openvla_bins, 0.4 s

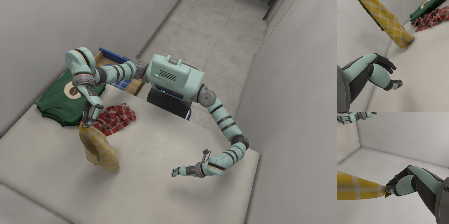R -251 38 575, -34 94 4, 86 33 -39, 0, tips 13 32 105, 18 40 105, 4 40 105. L 52 293 895, -31 45 84, 94 2 33, 30, tips 12 -18 104, 18 -61 105, 3 -60 105. Base. Camera 1898, 10 -44 -89

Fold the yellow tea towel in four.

181 119 111 123 77 112 0 128 128 128 128 128 128 128 128 128 123 124 129 125 129 150 94 128 128 128 128 128 128 128 128 128 128 128 128
